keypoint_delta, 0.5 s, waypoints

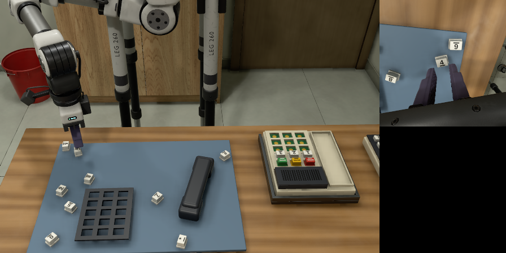R -278 668 755, 0 100 0, -35 0 94, 22. Base. Camera 725, 0 64 77, 100 0 0

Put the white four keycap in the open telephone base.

R495523498503501494497501507 B500500500
